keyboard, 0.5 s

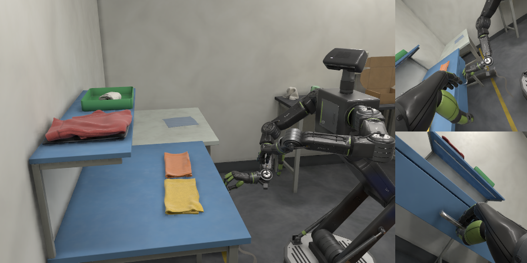R 134 849 1614, -77 62 -10, -62 -78 -10, 0, tips 16 41 123, 21 54 124, 4 55 124, -13 57 121, -28 58 109. L 308 608 1343, -8 98 17, 39 18 -90, 78, tips 15 0 125, 21 -93 126, 4 -93 125, -13 -94 122, -28 -95 107. Base. Camera 1574, 0 31 95, 100 1 0

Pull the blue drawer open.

R> d13 w2 thumb 0 -2 1 index 0 1 1 middle 0 -1 0 little 1 1 0 L> x1
